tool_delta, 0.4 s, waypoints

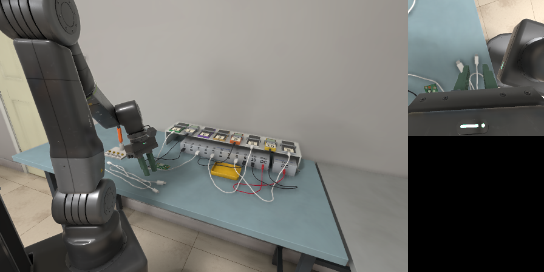R -178 418 616, 32 93 -19, -51 0 -86, 26. Base. Camera 505, 2 40 92, 100 -5 0

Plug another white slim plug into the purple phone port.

R488500572497502507500 B500500500
